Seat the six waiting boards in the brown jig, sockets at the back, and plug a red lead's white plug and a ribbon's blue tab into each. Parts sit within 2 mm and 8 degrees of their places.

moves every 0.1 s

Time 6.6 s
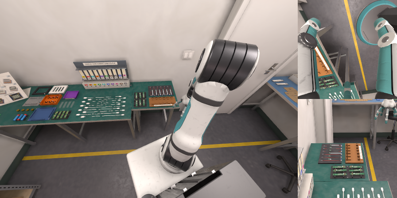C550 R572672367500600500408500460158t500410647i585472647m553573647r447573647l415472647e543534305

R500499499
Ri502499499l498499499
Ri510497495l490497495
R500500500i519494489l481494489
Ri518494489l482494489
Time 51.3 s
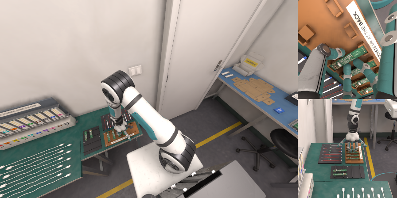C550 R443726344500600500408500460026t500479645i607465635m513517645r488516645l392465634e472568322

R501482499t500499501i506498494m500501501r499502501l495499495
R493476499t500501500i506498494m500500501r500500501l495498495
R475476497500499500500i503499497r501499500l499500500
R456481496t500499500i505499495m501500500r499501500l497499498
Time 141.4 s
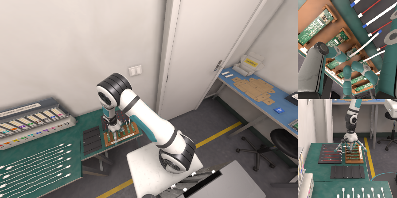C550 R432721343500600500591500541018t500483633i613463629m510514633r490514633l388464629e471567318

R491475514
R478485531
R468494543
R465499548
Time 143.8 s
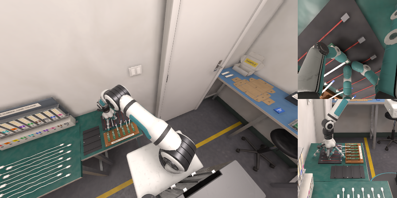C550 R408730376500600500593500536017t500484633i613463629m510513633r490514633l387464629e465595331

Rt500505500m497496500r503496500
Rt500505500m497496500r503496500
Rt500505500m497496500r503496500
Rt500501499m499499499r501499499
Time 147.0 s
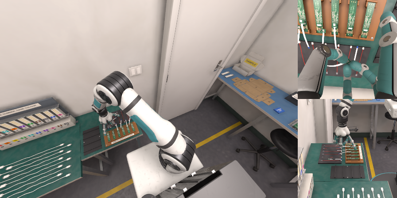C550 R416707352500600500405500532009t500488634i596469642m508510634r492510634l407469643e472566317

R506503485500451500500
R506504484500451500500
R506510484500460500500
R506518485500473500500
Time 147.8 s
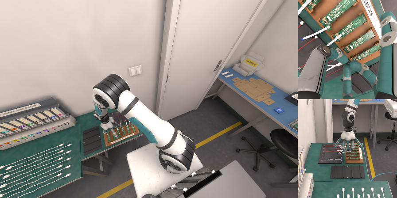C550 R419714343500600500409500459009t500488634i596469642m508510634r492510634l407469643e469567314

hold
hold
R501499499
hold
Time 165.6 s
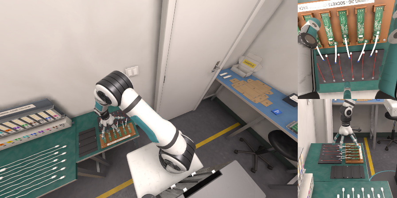C550 R420709348500600500419500559158t500410647i613463629m553573647r447573647l387463629e470564315

B501448501
B500452501
B500462500
B500477500
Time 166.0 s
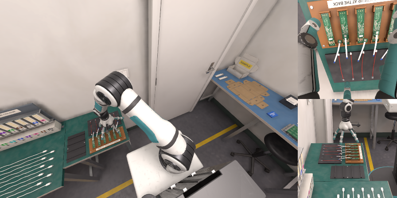C550 R418709347499600500419499559158t500410647i613463629m553573647r447573647l387463629e468565314

hold
R498500499500500499500
hold
hold
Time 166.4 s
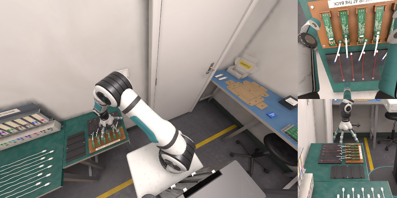C550 R419709347500600500419500559158t500410647i613463629m553573647r447573647l387463629e472565315

R504498500
hold
hold
hold
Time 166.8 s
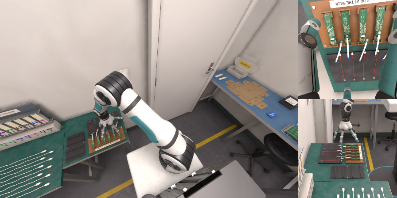C550 R419709347500600500419500559158t500410647i613463629m553573647r447573647l387463629e471565315

R502500503499481498500t500501500m500499500r501499500
R504501506499462497500t500504500m498497500r503497500
R505502507499456496500t500507500m496494500r505494500
R505502506499455496500t500510499m494492499r505493499
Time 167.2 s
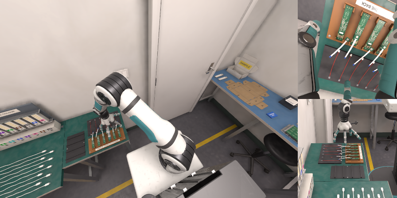C550 R421710350505600500401505509152t500416647i613463629m549568647r451568647l387463629e470567316

R505502506500455496500t500510499m494492499r506492499
R505502506501455496500t500508499m494492499r506492499
R504501505502455496500t500507500m494492500r506492500
R504501506503456497500t500506500m494492500r506491500
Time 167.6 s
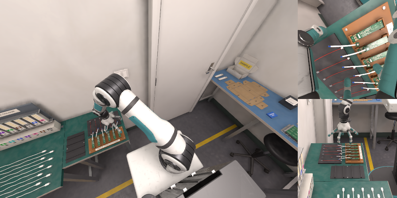C550 R422711353510599507419512443127t500427646i613463629m542557647r458558647l387463629e469568316

R505502506503456497500t500506500m494491500r506491500
R506502506503456497500t500507500m493491500r507491500
R505502506504456498500t500508500m493491500r507491500
R505502506505456499500t500508500m493491500r507491500
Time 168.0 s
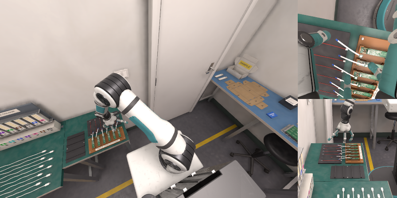C550 R424713356506599516466517408106t500435646i613463629m535548647r465548647l387463629e470567316

R506502506505455500500t500508500m493491500r507490500
R506504506504457500500t500508500m493490500r507490500
R505511505503464500500t500508500m493490500r507490500
R504515503502473501500t500509500m493490500r507491500
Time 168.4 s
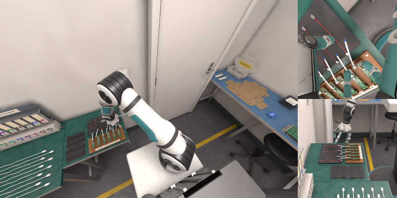C550 R425716359494597522528523407081t500445646i613463629m527537647r474536647l387463629e471566317

R503510501501486501500t500510500m493491500r507491500
R502502500501496501500t500511500m493491500r507491500
Rt500511500m493491500r507490500
Rt500511500m493490500r507490500
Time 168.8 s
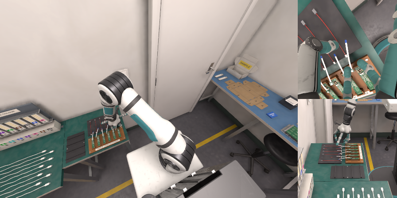C550 R426719359490597522539524411050t500460646i613463629m517524647r483524647l387463629e471567319

Rt500511501m493490500r507490500
Rt500511501m497495500r503495500
Rt500511500m497495499r503495499
Rt500511499m498496499
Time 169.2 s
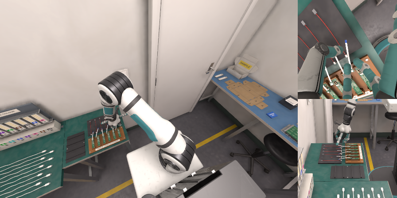C550 R426719359490597522539524411029t500474647i613463629m512517647r488517647l387463629e471567319

Rt500506500m498497500
Rt500505500
Rt500501499m499499499
Rt500504498i497501503m497497498r503496499l503501502
Rt500502500i501500500m499500500r501499500l501500500
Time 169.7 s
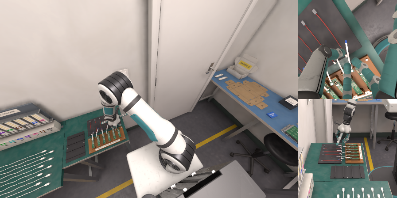C550 R426719359490597522539524411022t500480646i612463629m511514646r489515646l387463629e471567319

Rt500502500i500500501m499499500r501499500l501500500
Rt500503499i495502504m499498499r501499499l503501503
Rt500500501i500500499m501501501r499501501l498500499
Ri503499497l498499498
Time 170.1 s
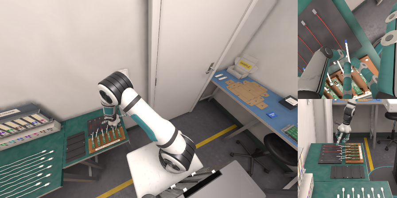C550 R426719359490597522539524411017t500483646i607465634m509513646r490513646l390464631e471567319

Rt500499501i505498495
Ri502499498
Ri504499496
Ri503499498
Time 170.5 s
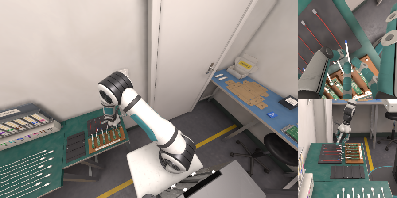C550 R426719359490597522539524411019t500482647i610464632m510514647r490514647l388463629e471567319

R503499500
R508499503i503499497
R510499505
R507498503
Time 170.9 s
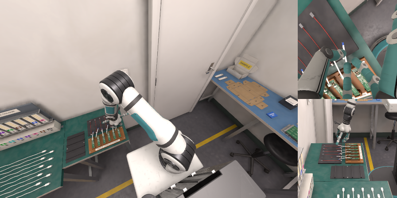C550 R428719361490597522539524411019t500482647i613463629m510514647r490514647l388463629e472567320

hold
R501499499
hold
hold
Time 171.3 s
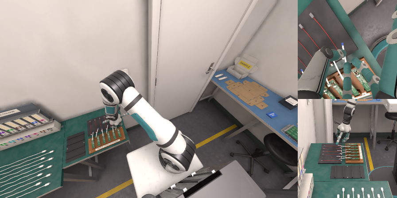C550 R428718361490597522539524411019t500482647i613463629m510514647r490514647l388463629e473567320

R501505498500504500500
R500511497500508500500
R499513497500508500500
R499512497500507500500
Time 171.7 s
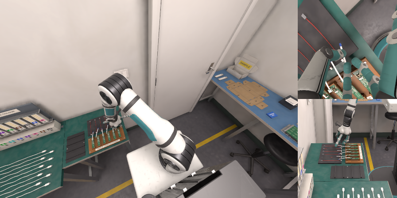C550 R428723360492597523530524408019t500482647i613463629m510514647r490514647l387463629e470570320

R500510498500505500500
R501508499
R501504500
hold
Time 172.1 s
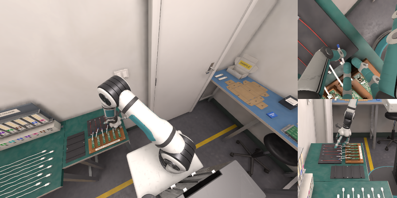C550 R428727360493597523527524407019t500482647i613463629m510514647r489514647l388463629e468573321

hold
Rt500502500m499498500r502498500
R501499499t500501499m499499499r501499499
Rt500504498i497501503m497496498r503496498l501501502
Rt500501500i500501500m499499500r501499500l499500500
Rt500499500
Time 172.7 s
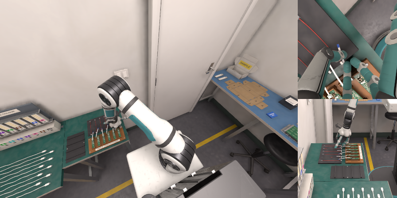C550 R427727359493597523527524407014t500485646i612464630m509512646r491512646l387463629e468573321

Rt500502499i498500501m499498499r502498499l502501502
Ri494501505m498497498r502497498l505502505
Rt500503499l506502505
Ri494502505l505501504
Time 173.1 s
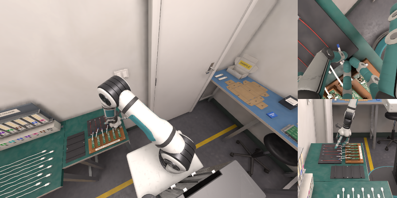C550 R427727359493597523527524407009t500487645i607465634m508510645r493509645l393465634e468573321

Ri494502505l504501503
Ri494502505l505502504
Ri495502504
Ri498501501l504501503
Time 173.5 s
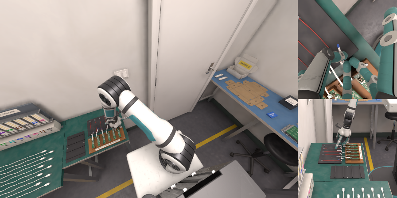C550 R427727359493597523527524407009t500487644i601467639m508510645r493509645l398467638e468573321

Ri500500499
Ri500500499
Ri497501502
Ri497501502
hold
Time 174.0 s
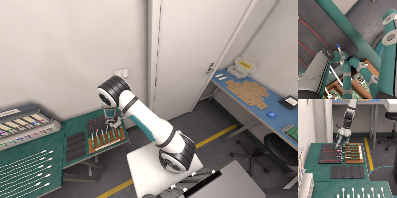C550 R427727359493597523527524407009t500487644i599468640m508510645r493509645l399467639e468573321

hold
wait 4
R501496500
R501492499
R502491499
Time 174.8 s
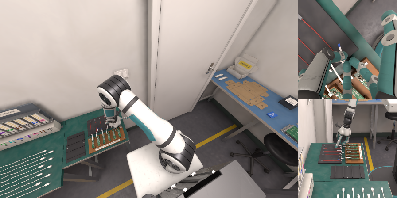C550 R427725359493597523527524407009t500487644i597468641m508510645r493509645l399467639e469572320

R502491499t500497502i515495488m501502502r499502502l488496490
R501493500t500501502m499499502r501499502
R501495499
R501496499t500504500m497496500r503496500
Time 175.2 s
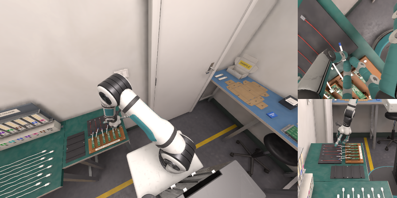C550 R428722359493597523527524407008t500488646i611464630m507510647r493509647l388463630e470570319

R501495498t500505500m496495499r504495499
R502495498i501500500m496495501r505495502
R502495499t500504500m495495501r505495501
R501495499
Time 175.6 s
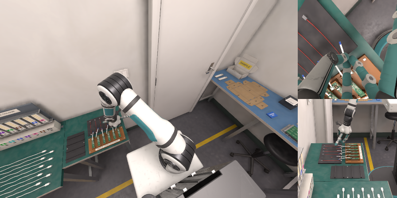C550 R428721359493597523527524407001t500492647i613463628m507506650r494506650l387463629e470569319

R501494499t500504498i497501503m494495495r506494497l501501501
R501493500t500505497i495502504m494494495r507493496l504502504
R501493500t500503498i495502504m494496497r507495497l505502504
Ri495502504l505501504
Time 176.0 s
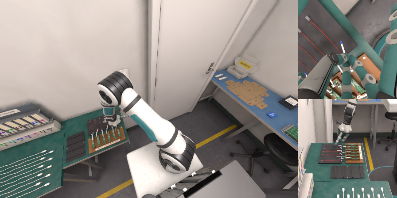C550 R428718359493597523527524407000t500493646i608465633m506505649r494504650l392465633e471567318

Ri495501504m494496497l504501503
Ri495501504m495496497r506495497l505502504
Ri496501503
R502498500500499500500m495497497r505496497
